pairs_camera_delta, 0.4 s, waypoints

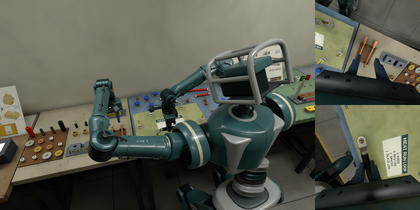R 61 122 1022, 6 78 63, -19 -61 77, 18. L -220 82 946, 6 78 62, -92 28 -27, 40. Base. Camera 822, -6 -78 -62

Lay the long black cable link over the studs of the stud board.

R: position x=+0 y=+2 z=+1 grip=-9 | L: position x=+0 y=+0 z=+0 rotation rx=+0.0 ry=-0.1 rz=+0.1 | base forward=+0 left=+0 turn_left=+0.0
